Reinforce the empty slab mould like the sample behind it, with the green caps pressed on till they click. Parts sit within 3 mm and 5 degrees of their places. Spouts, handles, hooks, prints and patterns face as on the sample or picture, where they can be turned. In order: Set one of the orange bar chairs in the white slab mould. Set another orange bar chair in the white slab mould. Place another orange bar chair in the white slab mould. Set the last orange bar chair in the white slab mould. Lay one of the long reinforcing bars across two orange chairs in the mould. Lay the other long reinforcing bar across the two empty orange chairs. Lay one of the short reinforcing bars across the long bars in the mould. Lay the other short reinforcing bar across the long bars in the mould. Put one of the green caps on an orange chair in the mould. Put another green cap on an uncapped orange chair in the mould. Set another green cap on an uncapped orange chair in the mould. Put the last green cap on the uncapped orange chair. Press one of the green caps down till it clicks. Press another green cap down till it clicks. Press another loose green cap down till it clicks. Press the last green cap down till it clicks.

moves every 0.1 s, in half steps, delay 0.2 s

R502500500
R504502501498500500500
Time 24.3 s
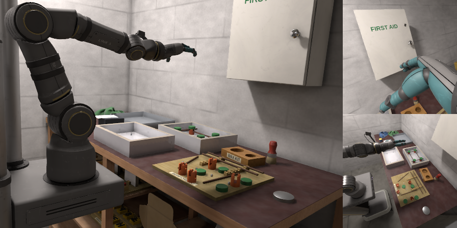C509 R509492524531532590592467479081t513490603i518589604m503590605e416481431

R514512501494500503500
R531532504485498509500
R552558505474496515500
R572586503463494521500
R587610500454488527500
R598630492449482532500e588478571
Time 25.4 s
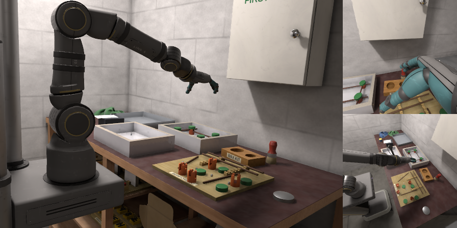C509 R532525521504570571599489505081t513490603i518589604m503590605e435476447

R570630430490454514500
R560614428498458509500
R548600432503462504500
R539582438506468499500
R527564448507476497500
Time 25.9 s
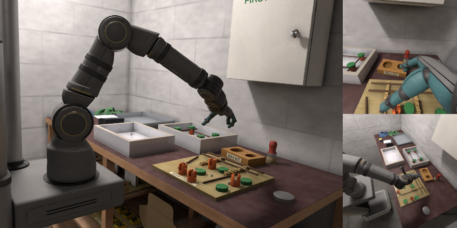C509 R546552508475576560594503535081t513490603i518589604m503590605e462482457

R517544462507484497500
R510524478e527518501
R504510491502496500500
hold
hold
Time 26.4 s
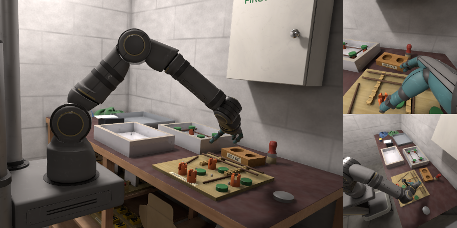C509 R550563500468574559588500548081t513490603i518589604m503590605e476490456

hold
R500502502
R495508507t500506501i500494501m500494500
R488516514t500511501i500489501m500488500
R484524521t500511501i500488501m500488500
R480528524t500512500i500489500m500488500
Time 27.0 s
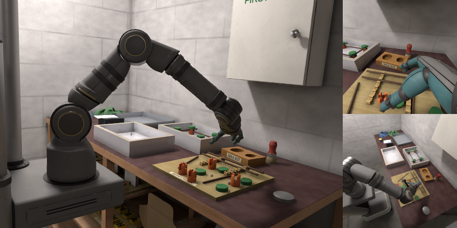C509 R550564500468574559588500548080t513493604i518585605m503586605e476491457

R480532524i500494500
R482534524t500507500i500496500m500497500
R484536521t500502500i500499500m500498500
R485538519500500498500t500503500i500496500m500496500
R487540517t500508500i500495500m500497500
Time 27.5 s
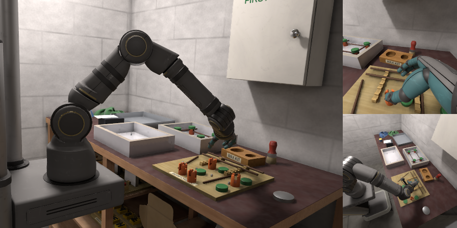C509 R546570505468574559588500548053t513507605i518572606m503573605e476491458

R490540512t501519498i500488499m500494499
R495542507t500501500i500500499m500499500
R497544505t500495500i500502500
R498544502m500501500
R500544500
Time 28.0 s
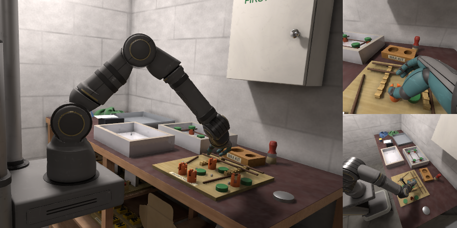C509 R544578507468575559588499548037t513517604i518565605m504568605e478493459

R500540500
R500536500
R500526500
hold
hold
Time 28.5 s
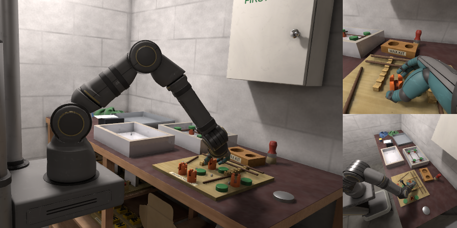C509 R544586508468574559588500548046t513510604i518568605m504569605e482497460

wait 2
Rt500506500i500495500m500495500
hold
Rt500506500i500495500
Rt500504500i500495500m500496500
Rt500504500i500495500m500496500
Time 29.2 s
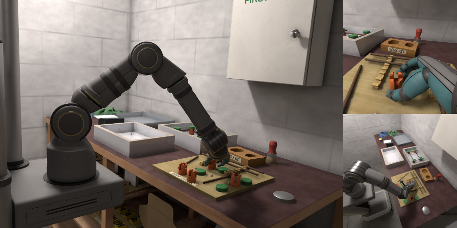C509 R544587507468575559588500548039t513514605i518565605m504565605e483498460

Rt500504500i500495500m500496500
Rt500504500i500494500m500496500
Rt500504500i500494500m500496500
Rt500499500i500494500m500496500
Rt500503499i500498499m499500500
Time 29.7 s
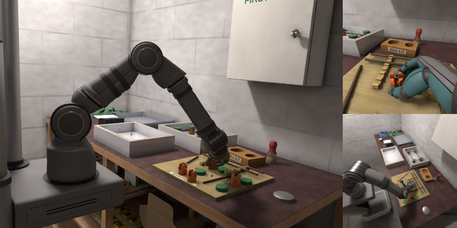C509 R544587508468575559588500548027t513519605i518558606m504560605e483498460

Rt500509498i500496499m500499500
Rt501516496i500494498m500499499
Ri500493498m501497499
Ri499491497m500495498
hold
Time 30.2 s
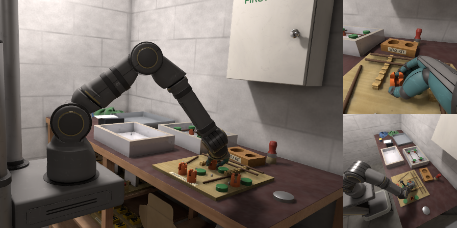C509 R544587508468575559588500548023t513521604i518555605m503558605e483498460

Rt501513497
hold
hold
R500482500
R500460500
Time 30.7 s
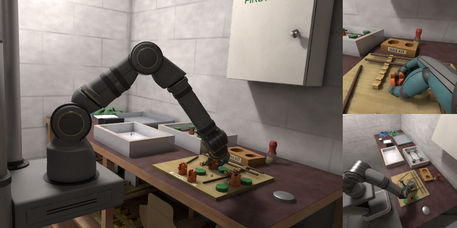C509 R544587508468575559588500548022t513521604i517554605m503558605e483498460

R493428505500498500500
R480406514500494500500
R459400532500484500500
R438406548500470500500
R422428561500458500500
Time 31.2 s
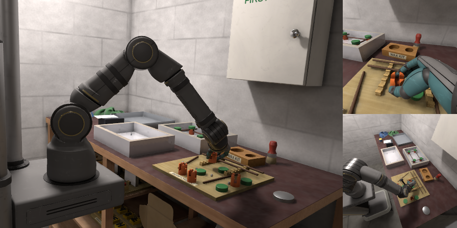C509 R543578508468575558587499549022t513521604i517554605m503558605e479493459

R417450566500452500500
R415468569500448500500
R413480569500446498500
R411490569500446498500
R412494571500446498500
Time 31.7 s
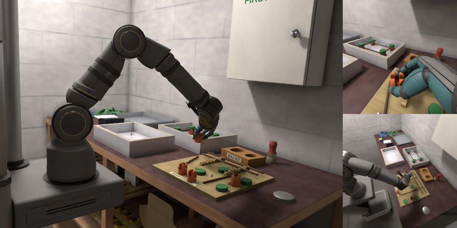C509 R529565519455575548572499569022t513521604i517554605m503558605e470487461

R412498571500448500500
R412498571500448500500
R410500572500448500500t500514496i500493498
R410500572500446498500
R410500572500446498500
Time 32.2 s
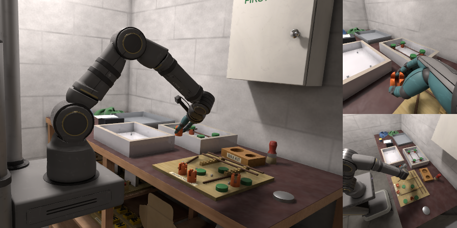C509 R511563532441576529543499590022t513521604i517554605m503558605e470488465

R408500572500446498500t500512497i500494498m501496499
R409502570500448500500t500509498i500495499
R408504572502448500500
R408510572502448500500m500496499e497536560
R406518572502450498500
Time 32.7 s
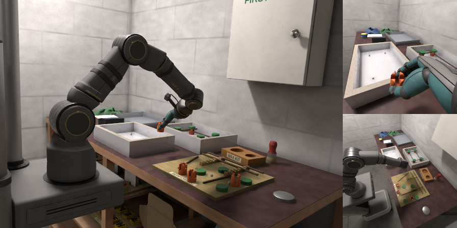C509 R492564546436577505507499600023t512521604i518554605m504558605e470492473

R409534570500458498500
R416546562500468500500
R437552546
R460550528
R482536512
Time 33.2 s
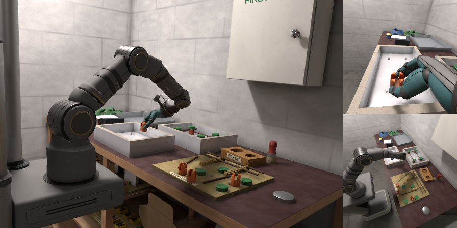C509 R474568559438577485476499597023t512521604i518554605m503558605e470500485

hold
hold
hold
Rt501510498
hold
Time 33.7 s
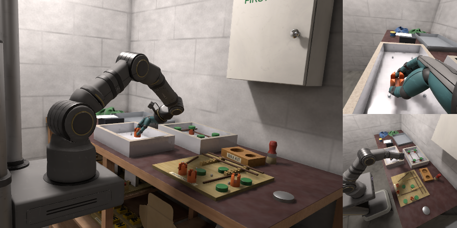C509 R469575563438577483472499596023t512521604i518554605m503558605e470504489

R502498500
R500500498500500498500
R492508491499500496500
R485518484499502494500
R480532481497502494500
R483542485497504494500
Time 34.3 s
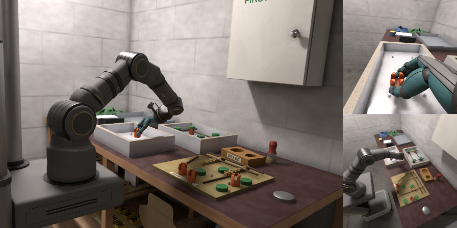C509 R468576562439577483472499596023t512521604i518554605m503558605e470503489

R490542490
R495536495
R499530496
R502524498
R502516500t502510498
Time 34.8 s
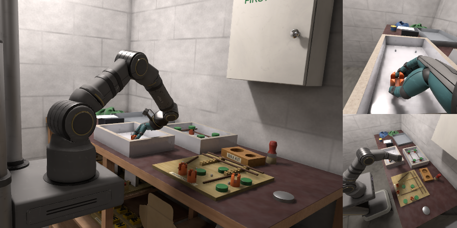C509 R466583560441579483474501597023t512521604i518555605m503558605e470502488

R502508500
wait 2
Rt501509498i499495499m500497499
Rt500503500i500498500m500499500
Rt500499500i500501500m500501500
Rt500499500i500501500
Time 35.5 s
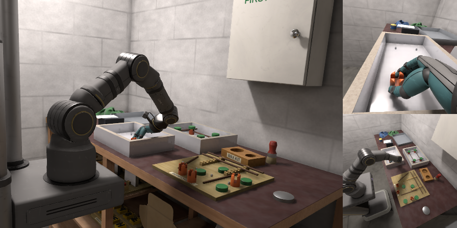C509 R466586560441579483474501597023t514521604i518555605m503558605e470504489

Rt500498500i500502500m500502500
Rt500498500i500503500m500503500
Rt500495500i500508500m500506500
Rt500491500i500514500m500509500
Rt499493500i500511500m500506500
Ri500505500
Rm500501500
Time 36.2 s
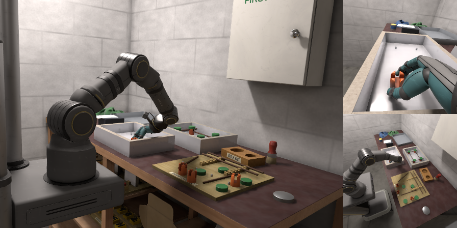C509 R466586560441579483474501597037t514515605i518563606m503565605e470504489

hold
R500496498
R500480498
R500458498
R502424500
R504396497
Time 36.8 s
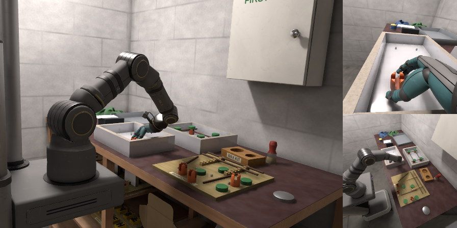C509 R466585560441579483474501597046t513510605i518568605m503568605e470504489

R512374486500504500500
R521364470500512500500
R538372444500524502500
R554390419503536504500
R568418398503546504500
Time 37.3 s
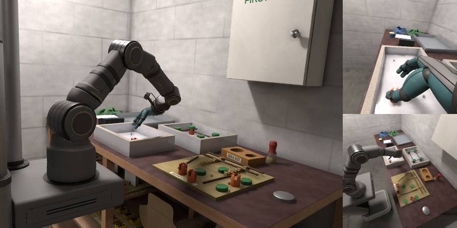C509 R468564558441579485477501597046t513510605i518568605m503568605e466495483

R578444386503550504500
R583466379501552504500
R584482374501552504500
R586492374501552504500
R586498372501552504500
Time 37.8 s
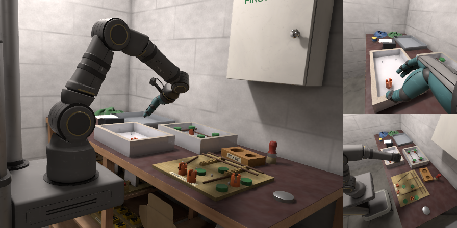C509 R481550538438578506509499600046t513510605i518568605m503568605e457482465

R586500372500552502500
R584500372500554502500
R584500374500554502500
R584500374501554504500
R584504374501552504500
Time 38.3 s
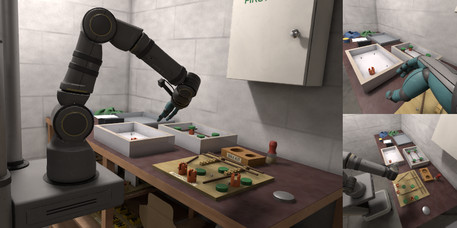C509 R498549514443577529544499590046t513510605i518568605m503568605e451478455

R582508375501552504500
R582520375500552502500
R579532379500550502500
R572552393500540502500
R559568414500528502500
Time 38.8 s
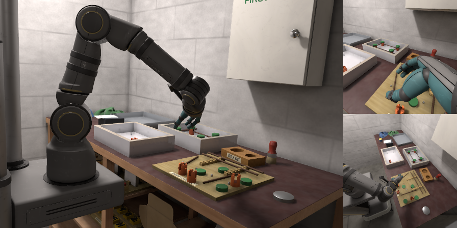C509 R515551490455575549573500568046t513510605i518568605m503568605e451478450

R540572442
R524564467
R510542486
hold
hold
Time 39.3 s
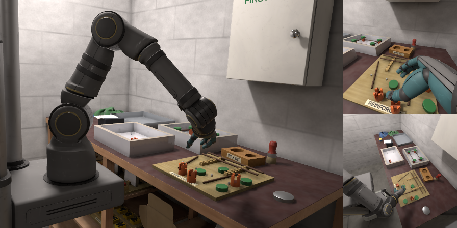C509 R525563476462574556583500556046t513510605i518568605m503568605e462481449

hold
hold
R498518498
R493538497
R491566496e536520510
R491584496500502500500
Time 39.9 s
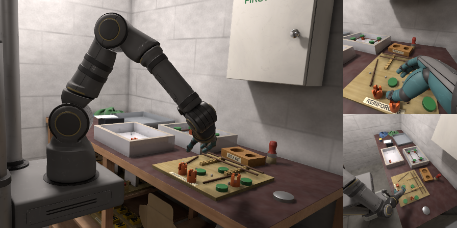C509 R525565475463574555583500556046t513510605i518568605m503568605e464482449

R493592497
R497590496
R500574498
R500556498
R500532500
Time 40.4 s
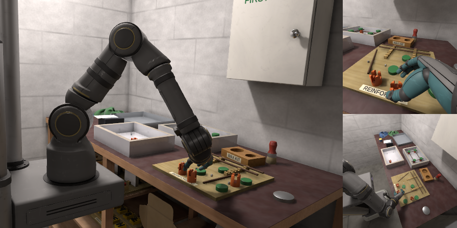C509 R523581475463574556583500555046t513510605i518568605m503568605e473488450

hold
hold
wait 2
R500500500t500505500i499495500m500495500
hold
Rt500505500i500495500m500495500
